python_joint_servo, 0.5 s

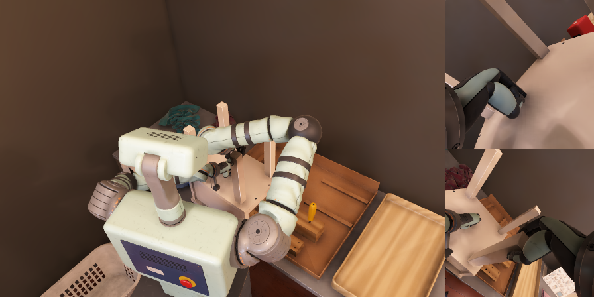R joints 110 35 -85 118 118 -121 163, 376 -18 483, 2 -9 -100, 95 -31 5, 28, tips 12 17 105, 18 58 105, 4 59 105. L joints 38 36 -58 97 17 -43 64, 509 49 243, 36 -22 -91, -78 46 -42, 0, tips 18 -37 68, 14 -43 105, 5 -37 62. Torso joints 420. Base. Camera -427 -367 1373, 65 32 -69, 36 -93 -9
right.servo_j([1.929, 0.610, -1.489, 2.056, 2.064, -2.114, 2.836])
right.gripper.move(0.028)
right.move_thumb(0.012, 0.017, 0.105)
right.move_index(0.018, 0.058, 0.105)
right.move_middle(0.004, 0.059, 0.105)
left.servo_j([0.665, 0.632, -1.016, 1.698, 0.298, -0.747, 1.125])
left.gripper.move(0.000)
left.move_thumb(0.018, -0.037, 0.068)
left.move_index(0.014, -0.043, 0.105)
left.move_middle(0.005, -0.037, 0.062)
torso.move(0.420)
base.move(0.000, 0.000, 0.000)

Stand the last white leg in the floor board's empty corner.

right.servo_j([2.358, 0.371, -1.964, 1.757, 2.511, -1.795, 3.000])
right.gripper.move(0.013)
right.move_thumb(0.017, 0.043, 0.096)
right.move_index(0.017, 0.044, 0.101)
right.move_middle(0.004, 0.050, 0.102)
left.servo_j([0.670, 0.619, -1.025, 1.670, 0.299, -0.740, 1.120])
left.move_thumb(0.018, -0.037, 0.067)
left.move_index(0.013, -0.048, 0.105)
left.move_middle(0.004, -0.036, 0.062)
torso.move(0.418)
